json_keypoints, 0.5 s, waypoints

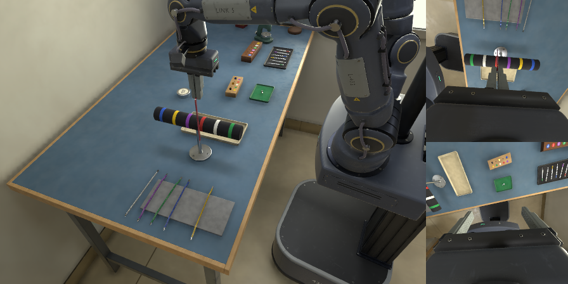R 437 -77 357, 0 0 -100, 0 -100 0, 110. L 479 301 264, 0 0 -100, 99 14 0, 3. Camera 110 818 709, 38 -60 -70, -87 -50 -5
{"right": {"points": [436.8, -76.8, 477.4, 436.5, -12.0, 357.4, 436.7, -142.0, 357.5]}, "left": {"points": [478.2, 301.3, 383.6, 489.8, 302.9, 263.7, 467.4, 299.9, 263.6]}}

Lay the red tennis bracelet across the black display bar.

{"right": {"points": [436.8, -77.1, 477.4, 436.6, -12.2, 357.3, 436.8, -142.2, 357.4]}, "left": {"points": [491.0, 218.7, 352.7, 498.8, 235.7, 233.8, 479.0, 232.9, 233.8]}}
